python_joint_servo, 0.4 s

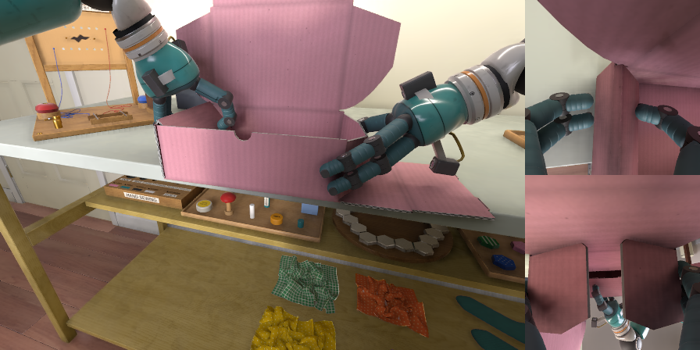R joints 74 47 -48 92 -69 52 32, 517 28 815, -7 87 -50, -100 -7 1, 126, tips 0 -93 133, 12 77 145, -12 77 143. L joints 53 62 -17 115 -118 79 -39, 558 239 817, 44 -25 -86, 2 -96 29, 43, tips 0 33 132, 12 -27 130, -12 -27 130. Torso joints 380. Base. Head 17 25. Camera 183 27 935, 86 26 -43, 29 -96 0
right.servo_j([1.288, 0.826, -0.835, 1.598, -1.200, 0.913, 0.560])
right.gripper.move(0.126)
right.move_thumb(0.000, -0.093, 0.133)
right.move_index(0.012, 0.077, 0.145)
right.move_middle(-0.012, 0.077, 0.143)
left.servo_j([0.933, 1.087, -0.303, 2.001, -2.068, 1.386, -0.682])
left.gripper.move(0.043)
left.move_thumb(0.000, 0.033, 0.132)
left.move_index(0.012, -0.027, 0.130)
left.move_middle(-0.012, -0.027, 0.130)
torso.move(0.380)
base.move(0.000, 0.000, 0.000)
head.move(0.296, 0.445)

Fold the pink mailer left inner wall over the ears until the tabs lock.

right.servo_j([1.288, 0.826, -0.836, 1.600, -1.204, 0.910, 0.562])
right.move_thumb(0.000, -0.082, 0.139)
right.move_index(0.012, 0.065, 0.149)
right.move_middle(-0.012, 0.068, 0.147)
left.servo_j([1.072, 1.054, -0.500, 2.016, -2.256, 1.567, -0.627])
left.gripper.move(0.034)
left.move_thumb(0.000, 0.027, 0.128)
left.move_index(0.012, -0.024, 0.130)
left.move_middle(-0.012, -0.023, 0.130)
head.move(0.294, 0.445)
